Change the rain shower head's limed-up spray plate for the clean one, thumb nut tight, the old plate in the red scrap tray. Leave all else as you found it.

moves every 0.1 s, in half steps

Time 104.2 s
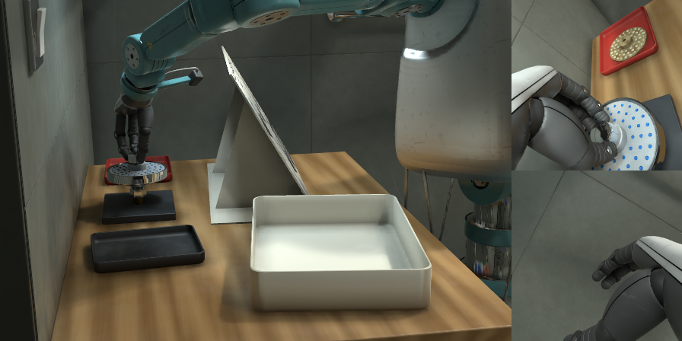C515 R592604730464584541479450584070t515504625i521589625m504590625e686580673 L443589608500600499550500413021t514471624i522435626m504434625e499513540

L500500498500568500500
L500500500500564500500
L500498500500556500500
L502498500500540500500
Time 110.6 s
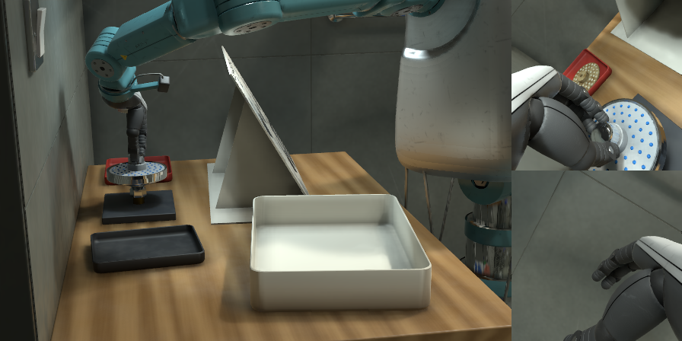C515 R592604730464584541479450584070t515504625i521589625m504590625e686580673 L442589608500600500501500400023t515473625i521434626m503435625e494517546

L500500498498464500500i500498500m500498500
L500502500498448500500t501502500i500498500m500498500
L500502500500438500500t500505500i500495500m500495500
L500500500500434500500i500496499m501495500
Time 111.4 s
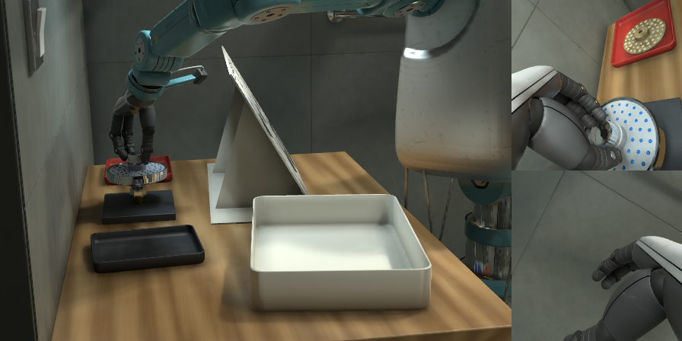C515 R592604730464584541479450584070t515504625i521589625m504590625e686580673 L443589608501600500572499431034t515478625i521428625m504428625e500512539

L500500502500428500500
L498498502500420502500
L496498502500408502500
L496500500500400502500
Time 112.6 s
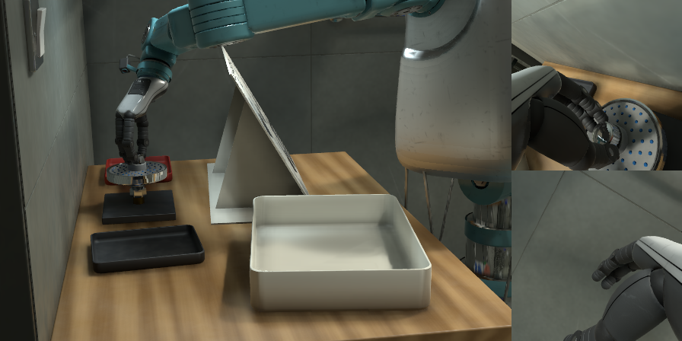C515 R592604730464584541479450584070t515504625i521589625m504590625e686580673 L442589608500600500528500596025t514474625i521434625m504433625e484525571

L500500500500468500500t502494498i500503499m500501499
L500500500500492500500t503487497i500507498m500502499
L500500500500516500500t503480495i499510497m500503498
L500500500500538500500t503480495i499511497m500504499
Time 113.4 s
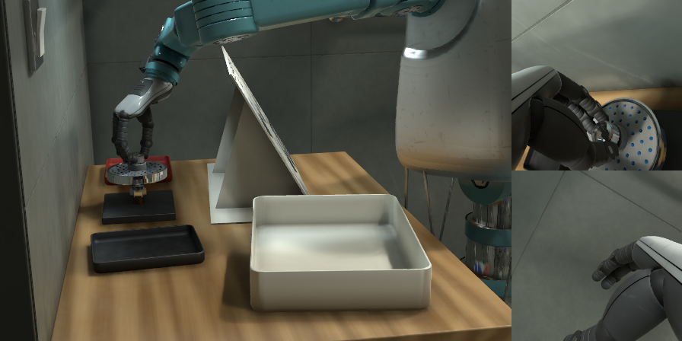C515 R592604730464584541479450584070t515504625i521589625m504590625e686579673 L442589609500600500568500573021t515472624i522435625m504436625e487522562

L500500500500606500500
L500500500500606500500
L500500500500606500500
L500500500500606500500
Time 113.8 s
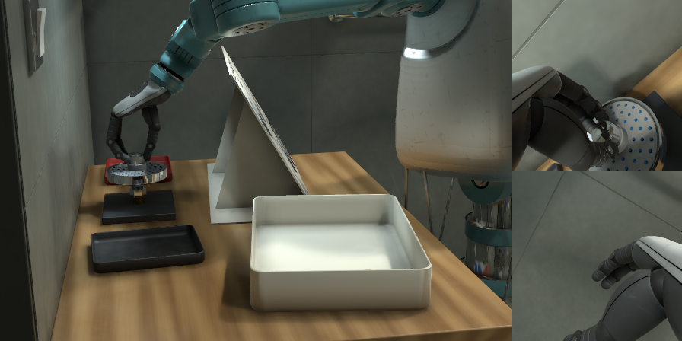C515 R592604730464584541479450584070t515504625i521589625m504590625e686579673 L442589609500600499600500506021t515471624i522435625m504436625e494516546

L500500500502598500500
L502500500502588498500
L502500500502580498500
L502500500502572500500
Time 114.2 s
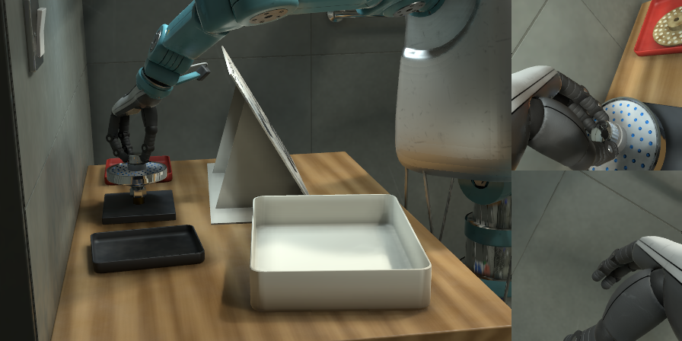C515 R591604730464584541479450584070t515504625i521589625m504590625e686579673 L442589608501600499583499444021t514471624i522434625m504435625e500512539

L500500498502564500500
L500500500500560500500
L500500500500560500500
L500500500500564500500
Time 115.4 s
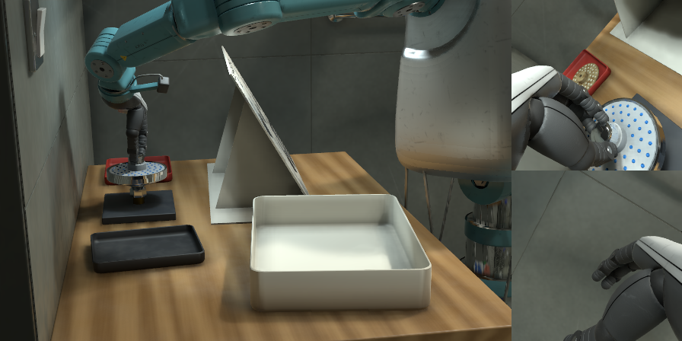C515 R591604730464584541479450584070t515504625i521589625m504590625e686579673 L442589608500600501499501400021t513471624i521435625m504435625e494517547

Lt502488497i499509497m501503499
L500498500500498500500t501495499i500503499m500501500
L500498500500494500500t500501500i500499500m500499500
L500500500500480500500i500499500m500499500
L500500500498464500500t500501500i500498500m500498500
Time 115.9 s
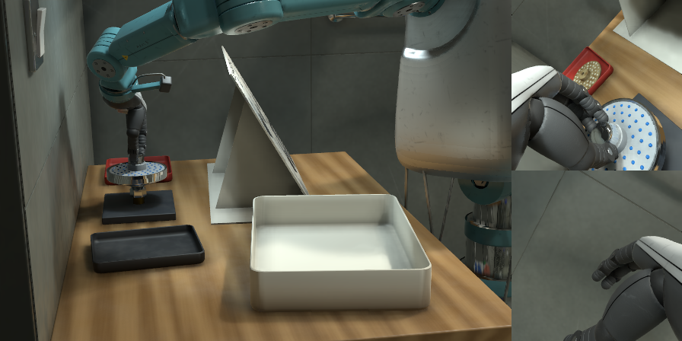C515 R591604730464584541479450584070t515504625i521589625m504590625e686579673 L442589608500600500505500400024t513473624i522433625m504434625e495516546

L500500500498450500500t500502500i500498500m500497500
L500500500500442500500t501505500i500495500m500495500
L500500500500438500500m500497500
L500500500500436500500i500498500m500498500
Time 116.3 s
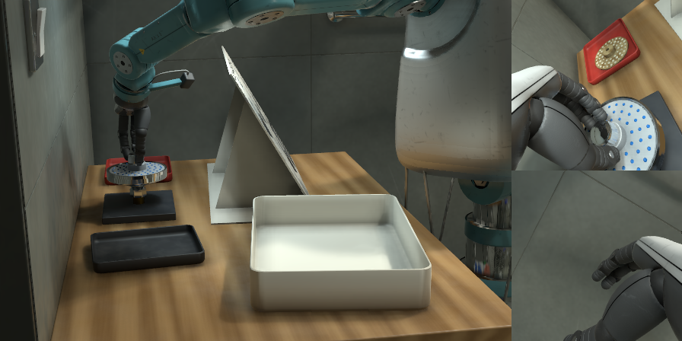C515 R592604730464584541479450584070t515504625i521589625m504590625e686579673 L442589608500600499543499410033t514477624i522429625m504429625e498513541

L500498502502438500500t501501500
L500500502502440500500
L500500502500440500500
L500500500500432500500
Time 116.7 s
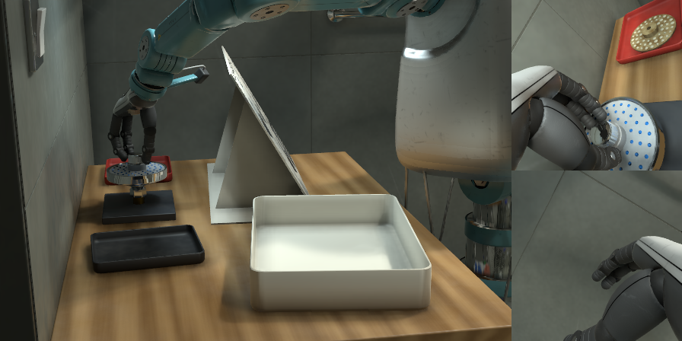C515 R592604730464584541479450584070t515504625i521589625m504590625e686579673 L443589608501600499577499437034t515478624i522428625m504429625e500511539

L498498500500424502500
L496500500500416502500
L496500502500406502500
L498500502500396500500
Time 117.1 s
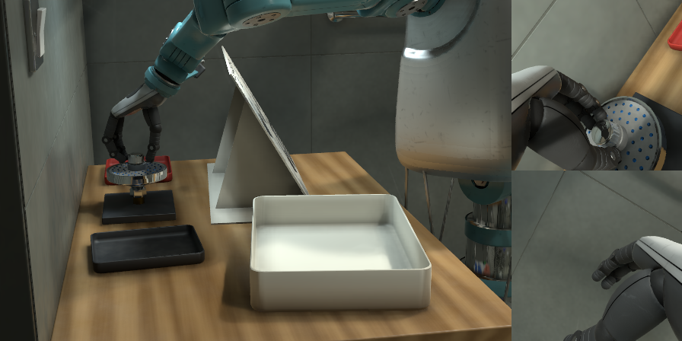C515 R592604730464584541479450584070t515504625i521589625m504590625e686579673 L442589608500600500600500491034t515478624i522428625m504429625e496515544

L498498500500392500500
L498500500498392500500
L500502500498392500500e461536585
L500502500498392498500t501495500i500504500m500504500
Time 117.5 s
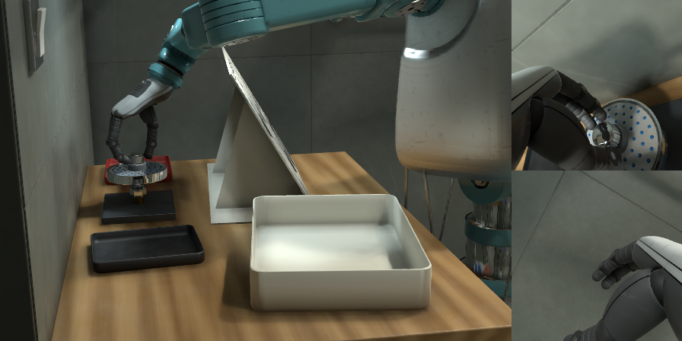C515 R592604730464584541479450584070t515504625i521589625m504590625e686579673 L442589608500600501577500563034t515478624i522428625m504429625e488523558

L500500500498392498500i500505500
L502502500498404498500t500495500i500505500m500505500
L502500500498428500500t500501500i500505500m500505500
L502500500500458500500i500505500m500505500
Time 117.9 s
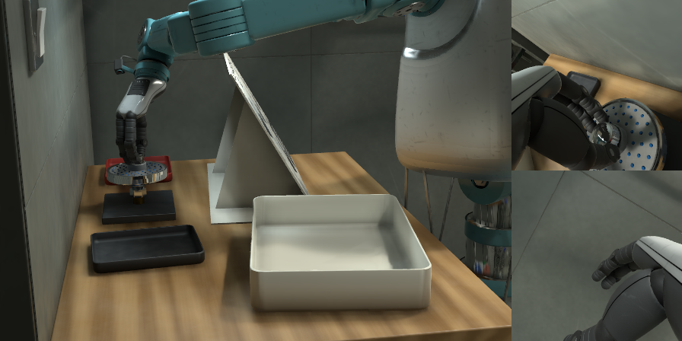C515 R591604730464584541479450584070t515504625i521589625m504590625e686579673 L442589608500600500521500598025t514475625i522434626m504434625e484528572

Lt501494499i499503499m500500499
L500500500500506500500t501486497i499506498m500501499
L500500502500530500500t502480494i499510496m500503498
L500500500500554500500t502482495
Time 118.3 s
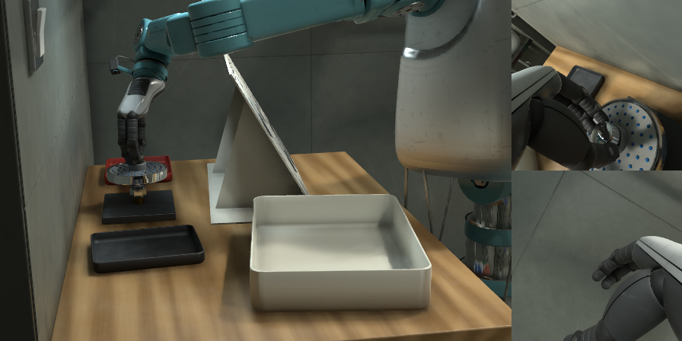C515 R591604730464584541479450584070t515504625i521589625m504590625e686579673 L442589609500600500523500597022t515472624i521435625m504436624e484528572

L500500498500578500500t502483495i499513496m501505498
L500500498500596500500
L500500498500604500500t501483495
L500500500500604500500m500504499
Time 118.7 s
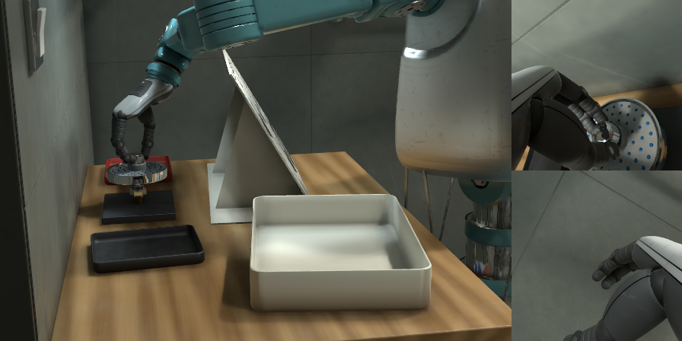C515 R592604730464584541479450584070t515504625i521589625m504590625e686579673 L442589608500600500576500564021t515472624i521435625m504436624e488524559

L500500500500604500500
L500500500500606500500
L502500498502606500500
L502500498502602500500
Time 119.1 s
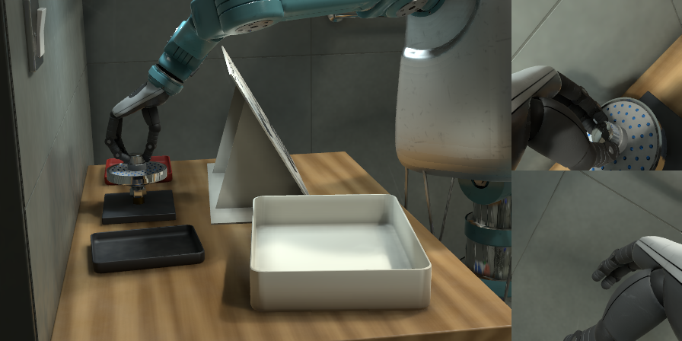C515 R592604730464584541479450584070t515504625i521589625m504590625e686579673 L442589609500600500600500495021t515472624i520435625m504436624e496515544

L502500498500592498500
L502500498500582498500e517488477
L502500498502574498500
L500500498502564500500
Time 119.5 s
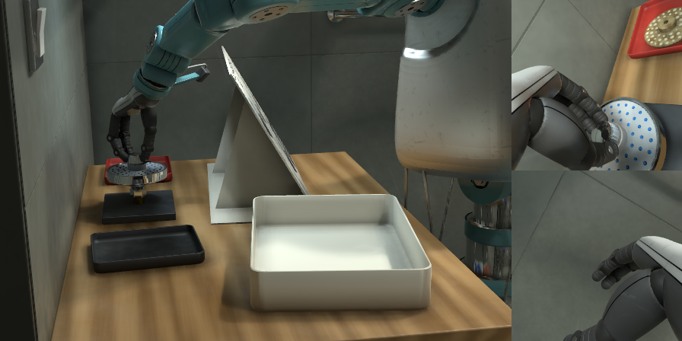C515 R591604730464584541479450584070t515504625i521589625m504590625e686579673 L442589608501600499579499438021t515471624i520434625m504436625e500511539

L500500498502560500500
L500500498500558500500
L500500498500560500500
L500500498500564500500t500484496i500514496m500505498
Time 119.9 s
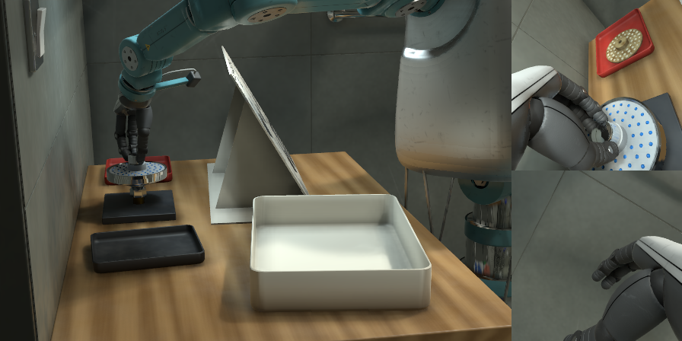C515 R592604730464584541479450584070t515504625i521589625m504590625e686579673 L442589608500600499546499411021t515471624i520434625m504436625e499512541

L500500498500566498500
L500500500502560498500
L500500500502552500500
L500500500500534500500
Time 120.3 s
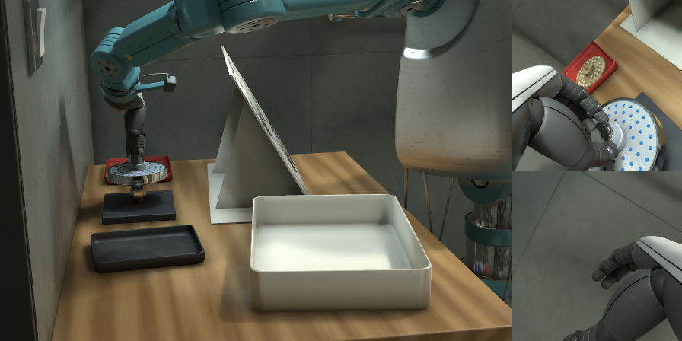C515 R591604730464584541479450584070t515504625i521589625m504590625e686579673 L442589608500600500505500400021t514471624i521435625m504436625e495516546

L500500500500514500500t501488497i500510497m501504499
Lt501489497
L502500500500500500500
Li499509497
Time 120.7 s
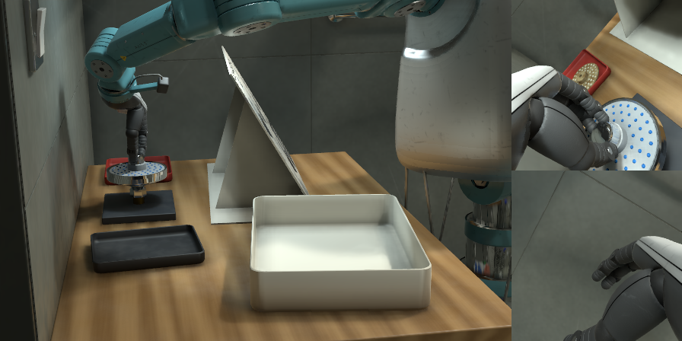C515 R591604730464584541479450584070t515504625i521589625m504590625e686579673 L442589608500600500499500400022t514472624i522435625m504436625e494517547

Lt501493498i499505498m500502499
L500500498500496500500t500498500i500501500m500501500
L500500498500488500500t500501500i500499500m500499500
L500500498500474500500t500501500i500498500m500498500
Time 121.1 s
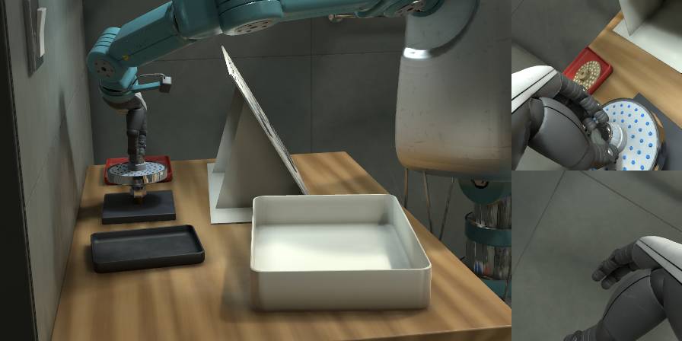C515 R592604730464584541479450584070t515504625i521589625m504590625e686579673 L442589608500600500505500400025t513474624i522433625m504434625e494516546

L500500498498460500500t500502500i500498500m500498500
L500500500498446500500t500502500i500498500m500498500
L500500500500438500500t501504500i500496500m500495500
L500500500502436500500i500496500m500496500
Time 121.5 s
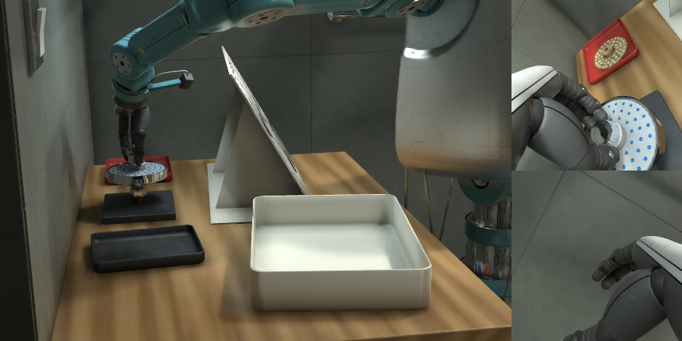C515 R592604730464584541479450584070t515504625i521589625m504590625e686579673 L442589608500600499543499410032t514477624i522430625m504430625e498513542

L500498500502438500500
L500498502500440500500t501501500i499500500
L500500502500442500500t501500500
L500500502500438500500
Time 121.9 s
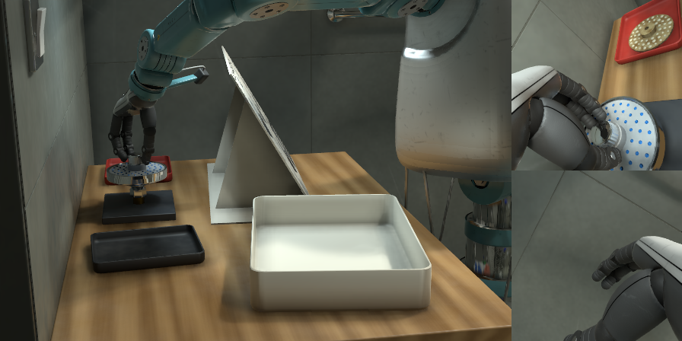C515 R592604730464584541479450584070t515504625i521589625m504590625e686579673 L443589608501600499576499435034t515478624i521429625m504428625e500511540

L498500500500430500500
L498498502502424502500
L498500502500414502500
L496498502500402502500
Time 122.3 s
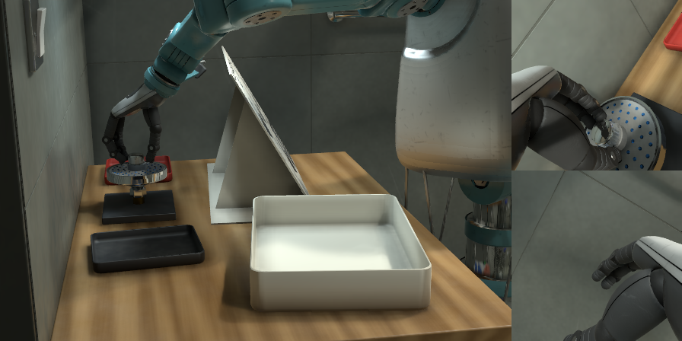C515 R592604730464584541479450584070t515504625i521589625m504590625e686579673 L442589608501600500599499487034t515478624i521429625m504428625e497513542

L498500500500394500500
L498500500500392500500
L500502500498392500500e459540579
L500502500498392500500t500499500
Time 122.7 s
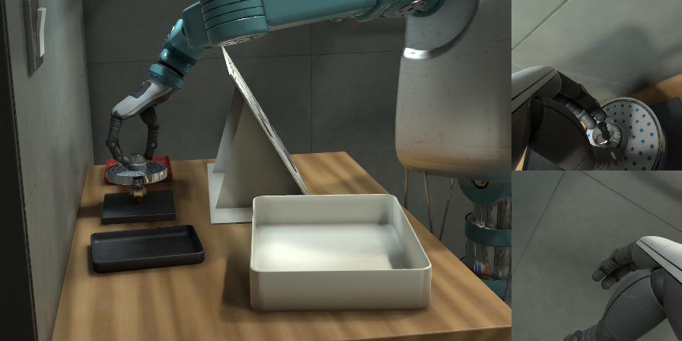C515 R592604730464584541479450584070t515504625i521589625m504590625e686580673 L442589608500600501580500560034t515478624i521429625m504428625e490522555

L500500500498392500500t500495500i500505500m500505500
L502502500500394498500
L502502500500410498500t500495500i500505500m500505500
L502500500498436498500t501501500i500505500m500505500
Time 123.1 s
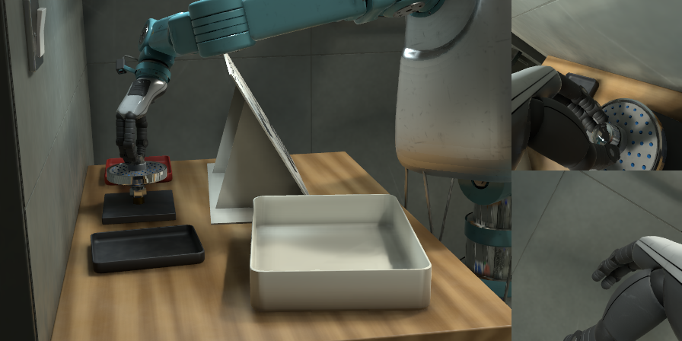C515 R592604730464584541479450584070t515504625i521589625m504590625e686580673 L442589608499600501523500597025t514474625i521434625m504434625e485528570

L502500500498466498500t501498500i500501500m500500499
Lt501490497i500505498m500501499
L500502500500514500500t501485496i500507497m500502499
L500500500500536500500t501487497i500508498
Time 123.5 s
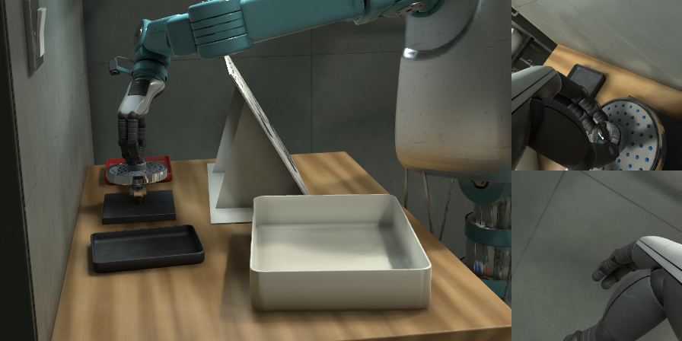C515 R592604730464584541479450584070t515504625i521589625m504590625e686580673 L442589609500600500521500598022t515472624i521434625m504436624e484529573

L500500498500562500500t501488497i500509497
L500500498500586500500m500502499
L500500498500600500500t501486496i499510497m500503499
L500500498500604500500t501484496i499511497
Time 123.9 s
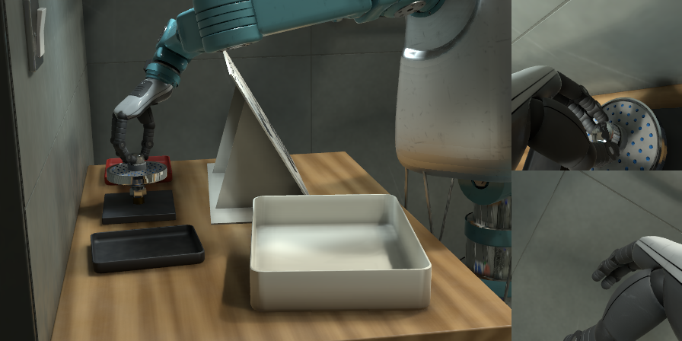C515 R592604730464584541479450584070t515504625i521589625m504590625e686580673 L442589608500600500574500568021t515472624i521435625m504437624e487525562

L500500500500606500500t501483495i499512497m500503499
L500500500502606500500
L500500498502606500500
L500500498500606500500
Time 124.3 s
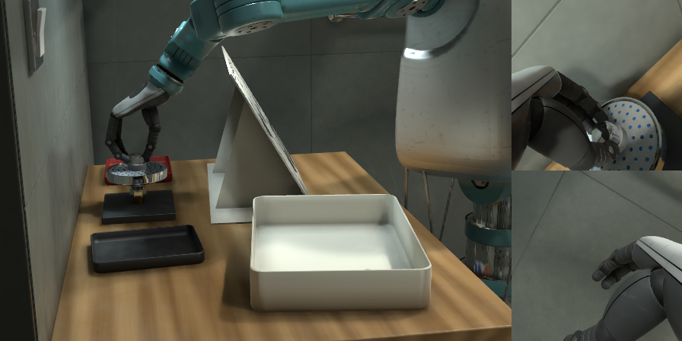C515 R592604730464584541479450584070t515504625i521589625m504590625e686580673 L442589609500600500600500498021t516472624i521435625m504437624e494517546

L500500498500598500500
L502500498502588498500
L502500498502580498500
L500500498502572500500e506498490
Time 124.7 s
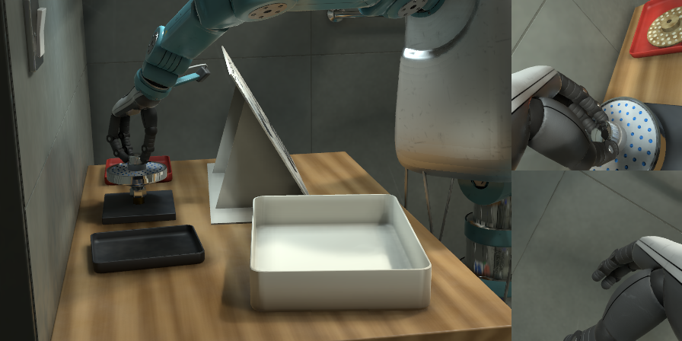C515 R591604730464584541479450584070t515504625i521589625m504590625e686580673 L442589608500600499580499440021t516471624i521434625m504436624e499511540

L500500498500562500500
L500500500500558500500
L500500498500560500500
L500500498500562500500t500485496m501505498
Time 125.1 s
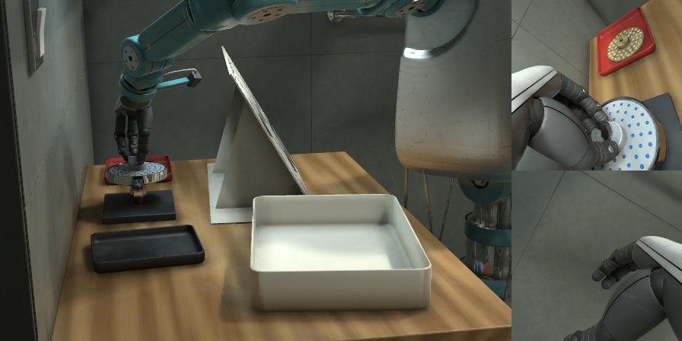C515 R592604730464584541479450584070t515504625i521589625m504590625e686579673 L442589608500600499548499412021t516471624i521434625m504436624e499512540

L500500498500564500500
L500500500502564498500
L500500500502558498500
L500500500500548500500
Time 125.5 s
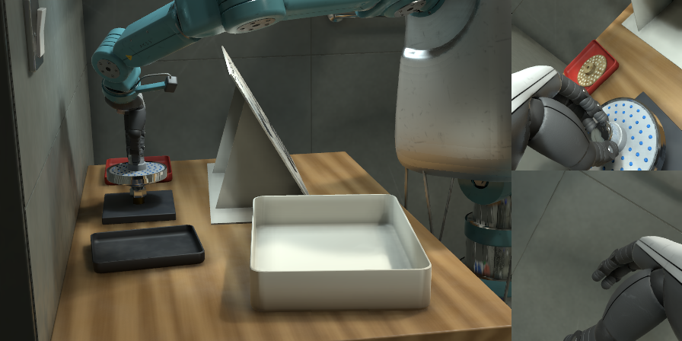C515 R591604730464584541479450584070t515504625i521589625m504590625e686579673 L442589608500600500507500400021t515471624i521434625m504436624e495516545

L500498500500528500500
L500498500500510500500
hold
hold
L500500500500498500500t500489497i500509497m500503499
